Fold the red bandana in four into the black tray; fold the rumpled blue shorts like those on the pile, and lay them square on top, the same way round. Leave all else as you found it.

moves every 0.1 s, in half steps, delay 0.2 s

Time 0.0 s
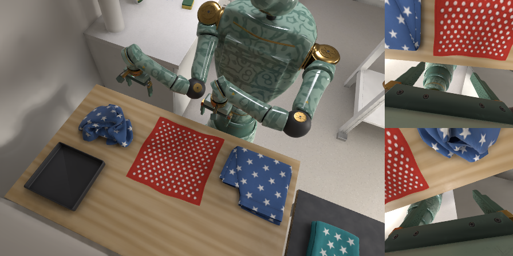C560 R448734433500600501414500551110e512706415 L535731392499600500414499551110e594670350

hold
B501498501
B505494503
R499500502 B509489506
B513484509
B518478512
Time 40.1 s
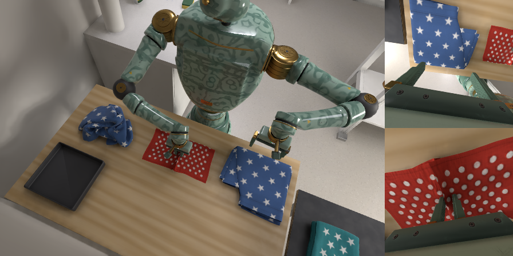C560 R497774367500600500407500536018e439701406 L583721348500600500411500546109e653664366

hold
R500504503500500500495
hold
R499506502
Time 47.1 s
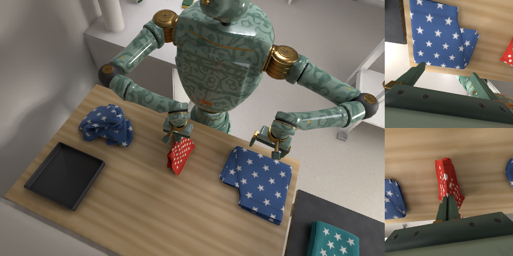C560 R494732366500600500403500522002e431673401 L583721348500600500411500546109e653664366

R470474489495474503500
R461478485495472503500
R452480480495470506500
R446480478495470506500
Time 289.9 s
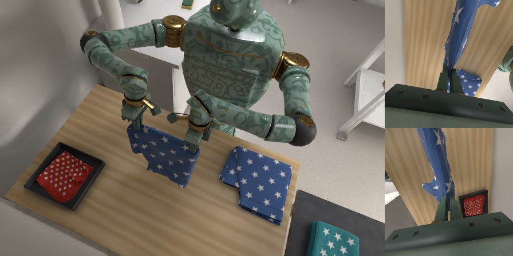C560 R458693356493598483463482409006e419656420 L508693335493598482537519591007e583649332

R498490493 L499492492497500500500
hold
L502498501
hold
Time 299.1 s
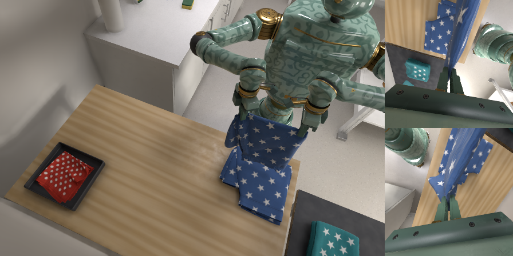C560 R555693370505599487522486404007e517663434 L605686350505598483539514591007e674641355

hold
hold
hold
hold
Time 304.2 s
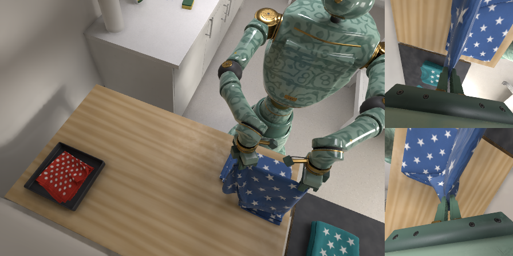C560 R553711327505598482520481404007e541674408 L603705307504597478540519590007e663660356

R510522526491498498500 L513526528493500505500
R512520530493500499500 L515524530495502503500
R512520530493500499500 L513522528495502503500
R512522530493500499500 L513524528495500503500
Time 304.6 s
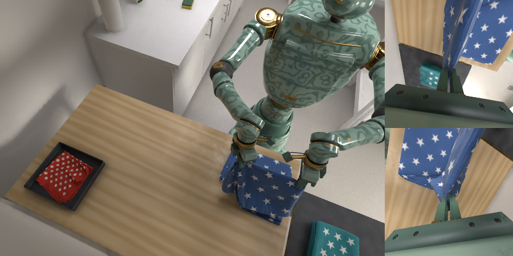C560 R556717333506597475520475405007e534680414 L605711312500596472540525588007e674664352

R510520529493500499500 L513524528493500502500
R512522527493500499500 L513524528493500502500
R512522527491500498500 L513524526492502504500
R511522524491500498500 L511526524491502505500
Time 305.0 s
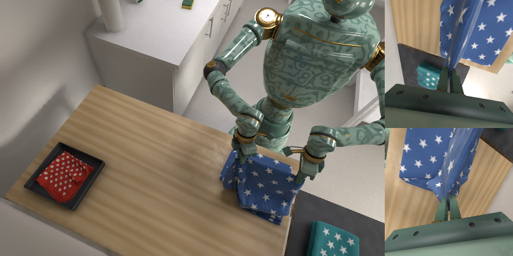C560 R558721338506595470520470407007e530686421 L608716317498595468540530587007e680667350

R511522524490502500500 L513526523491500505500
R511524524488502499500 L514526524491500505500
R511522524488502499500 L513526526491502505500
R511522524488502499500 L511526524491502505500
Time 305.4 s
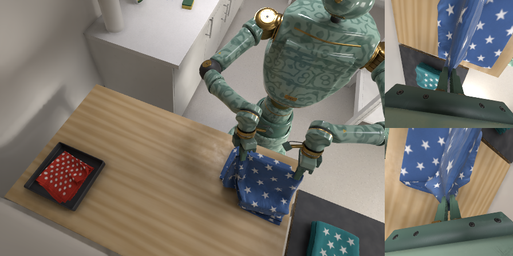C560 R561727343506593463519463409006e526691428 L610722322494592462539537584007e686671349

R511522524488502499500 L513526523492500507500
R510522523491502498500 L514526521491500505500
R509520520491502498500 L511522521492502504500
R509518517491502498500 L511520519493502505500
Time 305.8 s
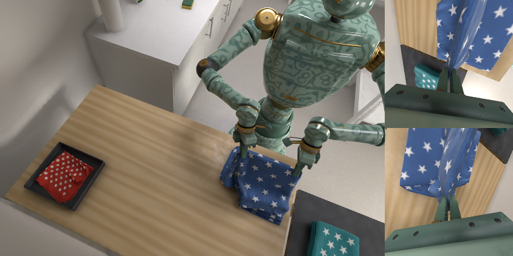C560 R563732348507589456517455412006e524696435 L612727327489589456538545581007e691675349

R506514515493502499500 L509516515495500503500
R504508511 L505510509496500502500
R503504505e502510507 L505504504497500500500
hold
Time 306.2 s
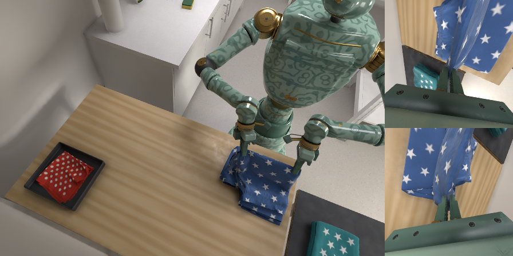C560 R565736351507587451515450415006e523699439 L614732331486587452537550579007e694677349

hold
hold
hold
hold
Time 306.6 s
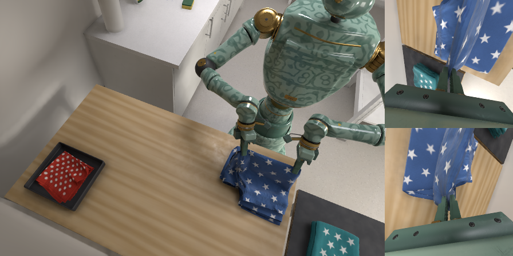C560 R565736351507587451515450415006e524700439 L614732331486586452537550578007e694678349

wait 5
R498488496499500504500 L498486493
R494476488498500509500 L494472488497498500500
R492464481497500513500 L491458480494496501500
R489456476496500518500 L490452474493496499500
R488452473496500518500 L488448470493498499500
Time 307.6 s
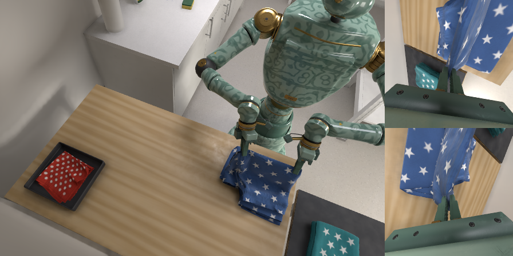C560 R564730348501586450519450415006e524698436 L613726327487585449535552578007e693675349

R488452470498500519500 L488448470493498499500
R485454470498500519500 L488448470494496501500
R484454469496500518500 L486448469494496501500
R485454470494500511500 L486450469493498499500
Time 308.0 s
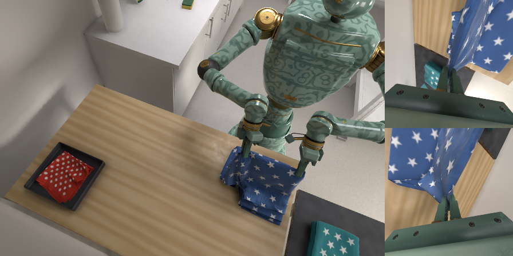C560 R561721342491585448524452416006e526692428 L610716321488583446534555577007e690669348

R485452470493500505500 L488450467492500501500
R486452469493498502500 L488448467493500502500
R486452466493498502500 L488448467492500504500
R484454465492500504500 L486452463490500503500
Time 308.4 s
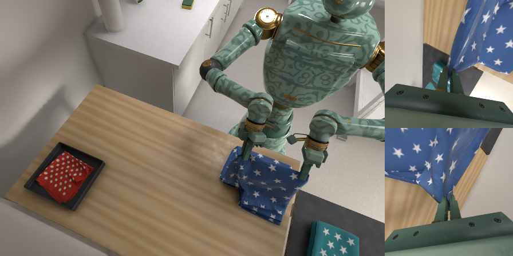C560 R558712335487582445527450418006e528687423 L607706314488581442533558574007e687664349

R483458464492500504500 L484456459490498503500
R479470455492500504500 L482468455492498501500
R478482450492500504500 L480482451492500501500
R477492446493500502500 L479492445490500503500
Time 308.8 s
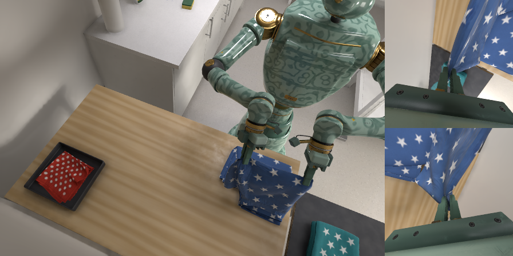C560 R554703325485579440528446421006e530683419 L603697304487577437531563571007e682662349

R477496446493500502500 L479496443492500504500
R477500446492500504500 L479500445493500502500
R475502447492500504500 L479502445493500502500
R477504449 L479504445493500502500
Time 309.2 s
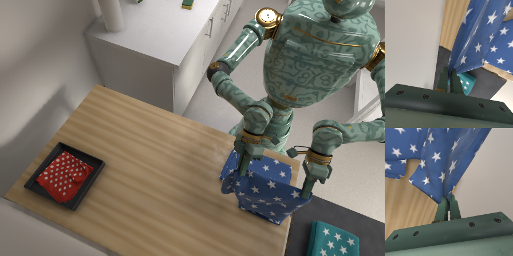C560 R549703314484577438529443423006e536682414 L599696294486574434530566569007e675663351

R477506449493500502500 L481504447493500502500
R479506453 L483506451493500502500
R483508461495500503500 L484508459493500502500
R485506470 L488506470
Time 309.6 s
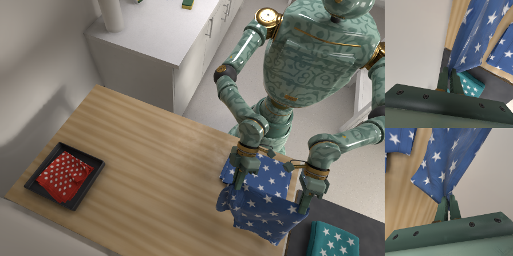C560 R544705302483574435530441425006e542679408 L593698281485572432529569566007e666664355

R489504481496500502500 L493502479
R495500491 L499500489
hold
hold
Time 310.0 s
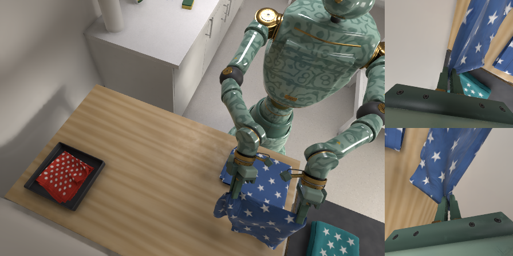C560 R543706298483573434530440426006e546678405 L592699277485571431529570565007e659664358

hold
hold
hold
hold
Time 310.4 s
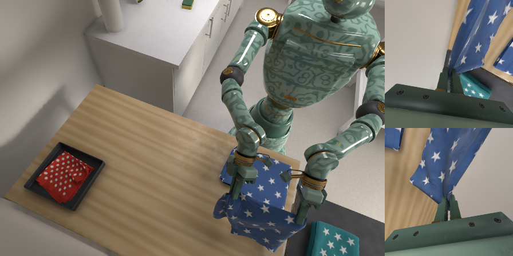C560 R543706298483573434530440426006e546678405 L592699277484571431529570565007e659664358

hold
hold
hold
hold
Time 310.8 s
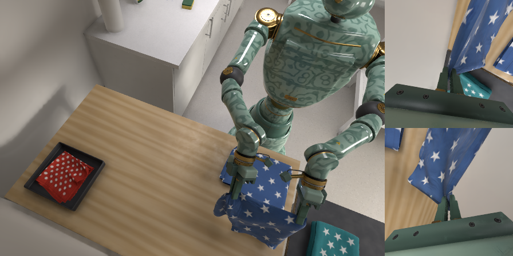C560 R543706298483573434530440426006e546678405 L592699277484571431529570565007e659664358

hold
hold
hold
hold
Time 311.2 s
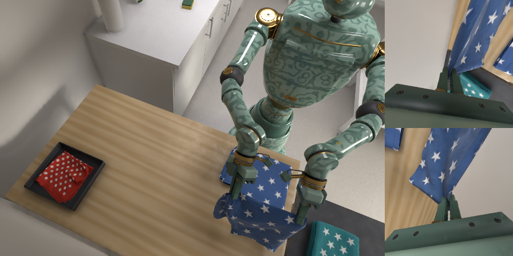C560 R543706298483573434530440426006e546678405 L592699277484571431529570565007e659664358

hold
hold
hold
hold
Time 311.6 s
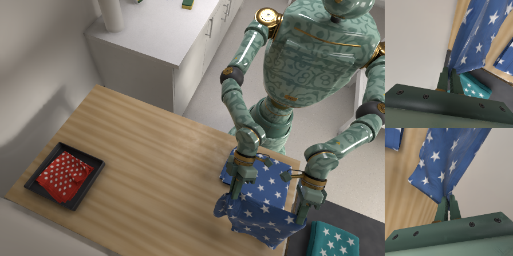C560 R543706298483573434530440426006e546678405 L592699277484571431529570565007e659664358

hold
hold
hold
hold
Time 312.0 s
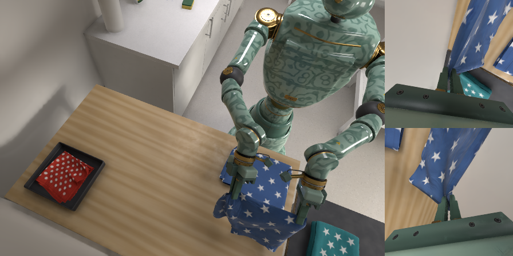C560 R543706298483573434530440426006e546678405 L592699277484571431529570565007e659664358

hold
hold
hold
hold
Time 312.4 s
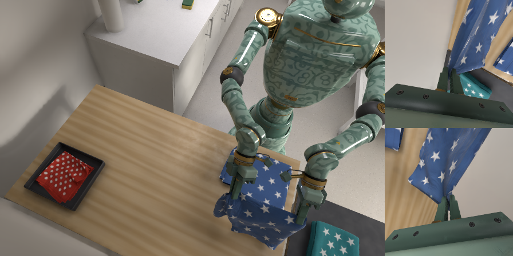C560 R543706298483573434530440426006e546678405 L592699277484571431529570565007e659664358

hold
hold
hold
hold
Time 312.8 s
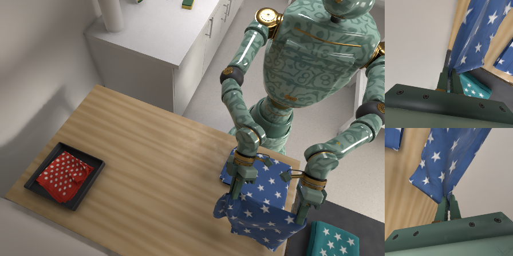C560 R543706298483573434530440426006e546678405 L592699277484571431529570565007e659664358

hold
hold
R499510502 L502508501
R499520504 L502520501
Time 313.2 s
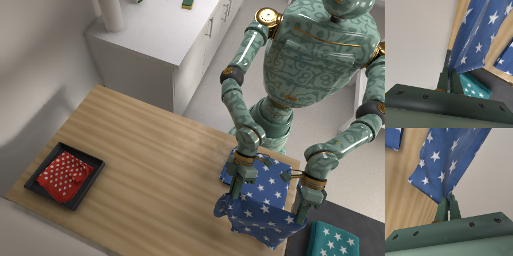C560 R543706298483573434530440426006e546678405 L592699277484571431529570565007e659664358

R501532506 L503532502499502502500
R502538507499500502500 L505540507
R503542510 L508544509
R503542512499502504500 L507542511e518518494
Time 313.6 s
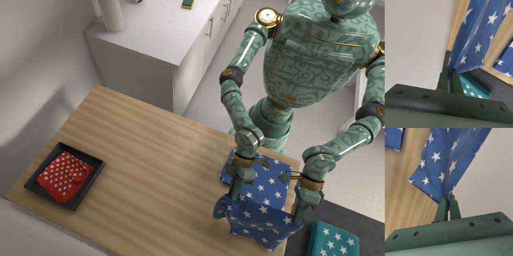C560 R543713298482573434530440426006e546681406 L592707278483570431529571565007e661668357

R503540515 L507544513e521516493
R505540517 L509542515500502503500
R508538519 L511540519
R508536522 L514540521
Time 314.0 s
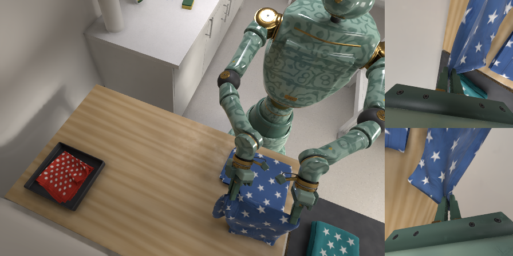C560 R544721301481572434531440426006e545687409 L593715280482570431529571565007e666672355

R509536527499500502500 L513538526
R510532529 L513536528
R511530531 L515534530500500500500
R514528531500500503500 L516532531
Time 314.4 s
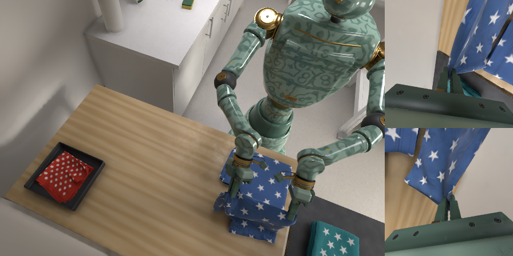C560 R547729306480572433531440426006e542693413 L596724286481570431529571564007e671677353

R514526534500502503500 L517530534502502501500
R514524537 L518526535
R514522537 L519524538
R516518538499500502500 L519522538500500500500
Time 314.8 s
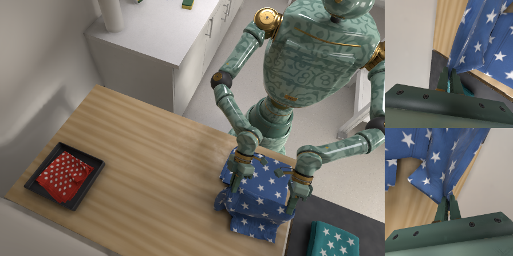C560 R549734313479572433531440426006e539698418 L599729292480570432529571565007e678680352

R515516540 L517520539
R516514541 L519518540502500501500e528506497
R516510541500502500500 L521514542
R518508542498504499500 L521510542500502500500
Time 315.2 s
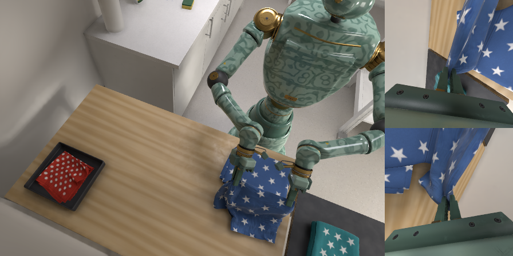C560 R553737321478571433531440426006e536702424 L602733300480570432528571565007e684683351

R517506544498504499500 L521510542
R518506542498504499500 L519510543499500502500
R516504541498504499500 L519508543
R516504541500504497500 L519508543
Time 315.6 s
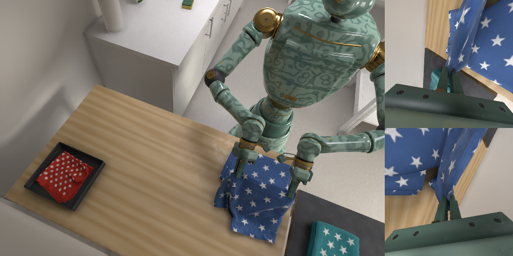C560 R557739330477570433528439426006e534706429 L606735309478570432528571564007e689685351

R516504541500504497500 L519506543
R517504544497504498500 L519506543500500500500
R517502544497504498500 L519504543e516502500
R516502541498506499500 L518502542
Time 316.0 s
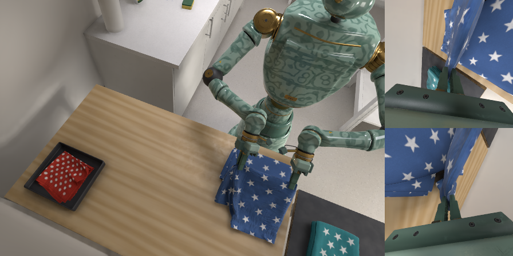C560 R560740339477570432525437426006e532709435 L610737318478570432528571564007e694687351

R516500538498504499500 L516500538499500502500
R514500534498502499500 L515502532
R510498526500502497500 L511500524
R506500518 L506500518
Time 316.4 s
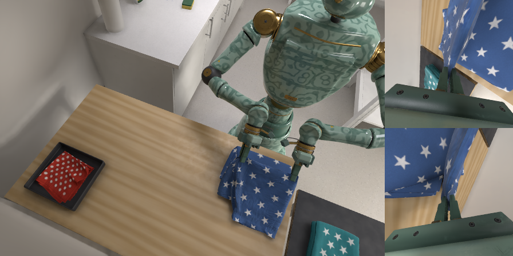C560 R564740347476569432521435427006e532712440 L614737326477569432527572564007e697688351

R504500508500502500500 L505500509
hold
L502498501
Re494494498
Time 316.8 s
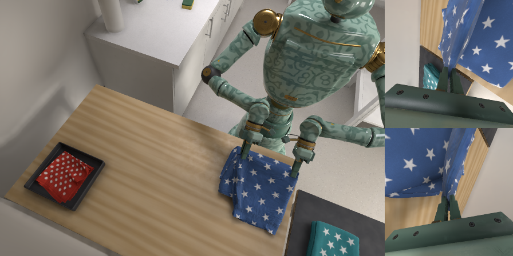C560 R565740349476569432520435426006e532712441 L614738328477569432527572564007e697688352

hold
hold
hold
hold
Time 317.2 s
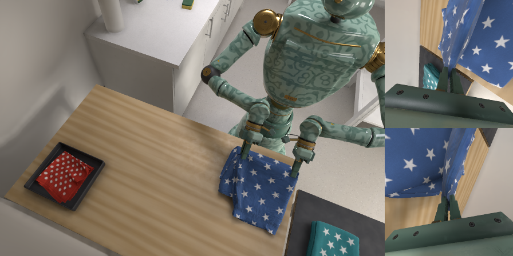C560 R564740349476569432520435426006e531712440 L614738328477569432527572564007e697688352

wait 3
R502502507497502498500 L504504508497500500500
R506510515494506498500 L506510515496502502500
R508516522491508495500 L509518520495502503500
R511520524489510494500 L511522524495500503500
R512522527488512493500 L512526527492500504500
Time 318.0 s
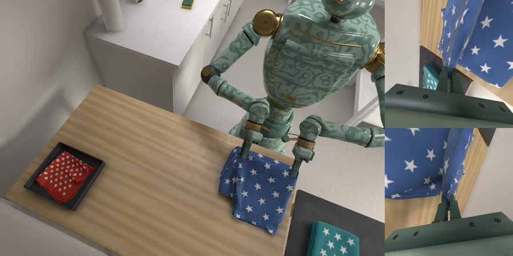C560 R566743351475567431516432428006e532714443 L615740330476567430527574562007e698691352

R512524527489512491500 L512526527492502504500
R510524526489510491500 L513526526493502505500
R511524524488512493500 L513528526493502505500
R511524524488512493500 L510528526492502504500e503520510
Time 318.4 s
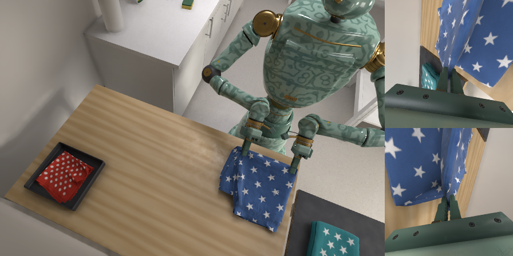C560 R568747356473564428507426433006e534719449 L617745335474563427525577558007e700696355

R511524524486510492500 L511528524492500504500
R509524525486510492500 L510528523492500504500
R509526525487512490500 L509530525492502504500
R510526523487512490500 L510530523493502505500
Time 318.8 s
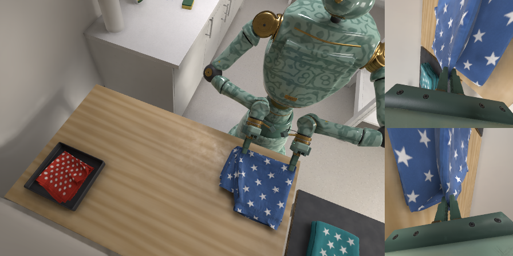C560 R570753361470558424497420440006e536723455 L620752340471559424523581554007e701701357

R511526521486510492500 L510528523493502505500
R509524520486510492500 L509526520492502504500
R506522518489508491500 L506524518
R504516514492506494500 L504518514496500502500
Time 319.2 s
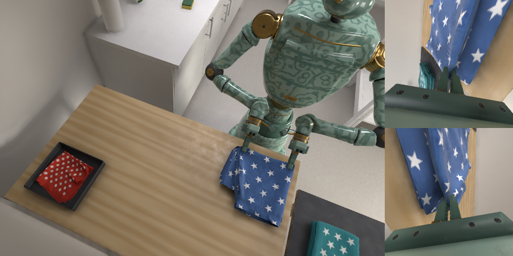C560 R572759366467552421485415450006e539727461 L622759345468552421521585548007e702707360

R503510510495504496500 L504512508496500502500
L502504504
R502500501
L502500501
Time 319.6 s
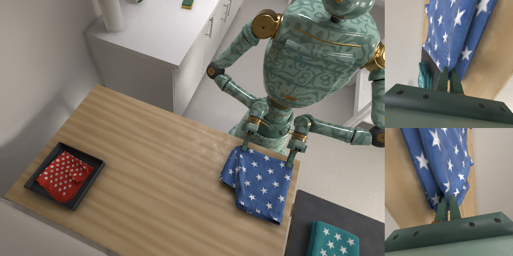C560 R573762368467550420481413454006e541728464 L623762347467550420520587546007e702709362

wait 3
R502500504 L502500504
R502502507 L502500507
R503504510 L504502508e498498499
R504504511 L504504511
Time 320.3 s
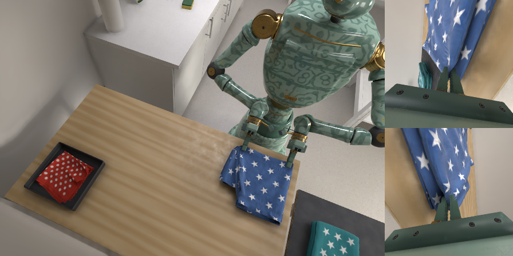C560 R573762369467550420481413454006e541729464 L623762348467550420520587546007e702710362

R504502508
R503500505 L502502507
R502500504
hold
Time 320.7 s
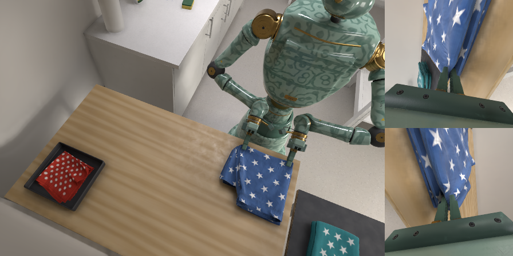C560 R573763370467550420481413454006e541729465 L623763349467550420520587546007e702710363

hold
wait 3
R500496500500500500509 L500496500500500500509
R500492497500500500517 L500492497500500500517
R498490496 L500494497
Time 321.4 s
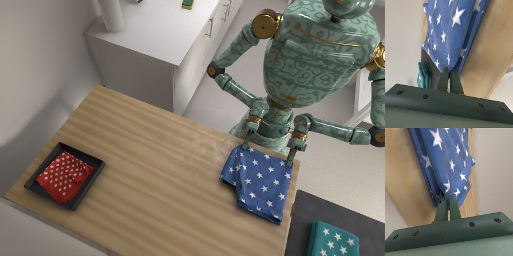C560 R574763370467550420481413454008e541729465 L623763349467550420520587546007e702710363

R498492496 L501498498
hold
R502496501 L502498501
R506496512 L506498512
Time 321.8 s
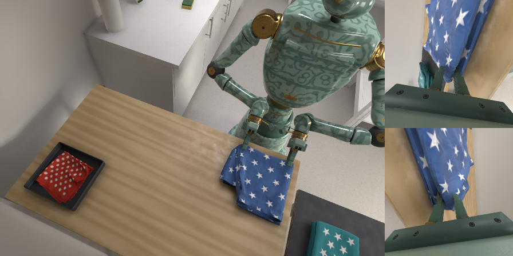C560 R573761369467550420481413454023e541729464 L623761349467550420519587546024e702709362

R512496527 L512496527
R518492545501502498500e500502523 L517490544503500500500
R520484552505502497508e500502526 L520484552506500499508
R515472540512500494500 L517472539512500494500
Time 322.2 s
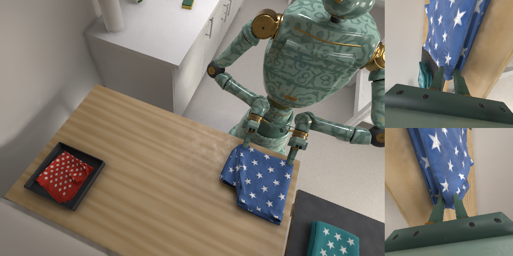C560 R575761373467550420481414453023e541729468 L625761352467550420520586546024e704712364

R507460523519500492512 L511460521520500491512e513488493
R500450510522500492500 L507448508522500492500e510478485
R498442503522500492513 L506442499522500492512e508476483
R496440502522500492500 L505440497520500491500e504476482
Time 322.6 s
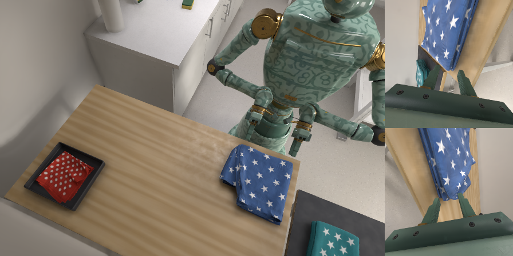C560 R578754381469560426477420445043e542730469 L628754360469561427523580556044e708710364

R494440501522500492513 L504440495520500491513e498474483
R491442498522500492500 L505442494520500491500e496470482
R492444497522502492513 L503444492522500492513e495464478
R494454495519502492500 L502454491519498492500
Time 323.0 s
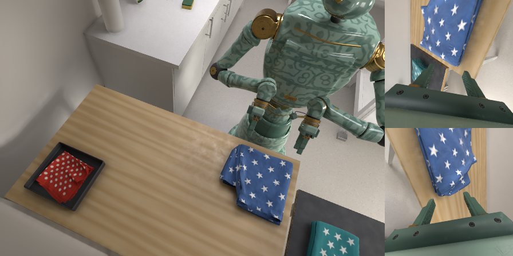C560 R576741381474573437472432432069e548733462 L629741359474573437529568568069e708705360

R495464493515500494500 L502466491515498494500
R499468489512498494500e499484446 L500470490512500494500
R496466489512500494513e386420425 L500466487513500493514
R481458488518502494500e339370414 L498458480517500491500
